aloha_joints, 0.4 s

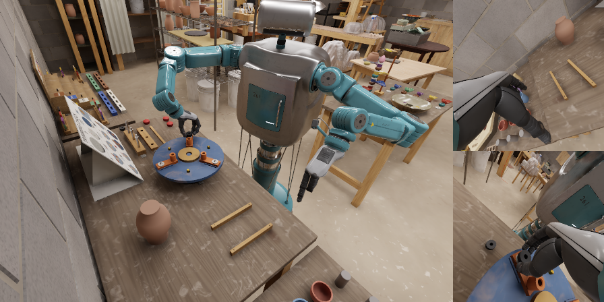R joints 100 33 -108 82 126 -94 -124, 435 -200 119, 0 -1 -100, -98 21 0, 28, tips 15 24 124, 23 66 126, 6 68 125. L joints 36 75 -16 120 64 -77 34, 474 387 212, 0 -1 -100, -100 -1 0, 72, tips 15 12 123, 16 -106 124, 6 -44 74. Torso joints 289. Base. Camera 1003 504 706, -61 -51 -61, -66 75 3
[0.628, 1.310, -0.274, 2.091, 1.120, -1.343, 0.599, 0.75, 0.015, 0.012, 0.123, 0.016, -0.106, 0.124, 0.006, -0.044, 0.074, 1.752, 0.583, -1.885, 1.428, 2.190, -1.642, -2.161, 0.29, 0.015, 0.024, 0.124, 0.023, 0.066, 0.126, 0.006, 0.068, 0.125, 0.289, 0.000, 0.000, 0.000]

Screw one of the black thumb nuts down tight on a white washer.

[0.632, 1.309, -0.275, 2.089, 1.121, -1.346, 0.598, 0.75, 0.016, 0.011, 0.124, 0.016, -0.105, 0.124, 0.006, -0.044, 0.075, 1.760, 0.790, -1.883, 1.577, 2.268, -1.309, -1.695, 0.23, 0.015, 0.025, 0.124, 0.024, 0.061, 0.125, 0.007, 0.061, 0.125, 0.288, 0.000, 0.000, 0.000]
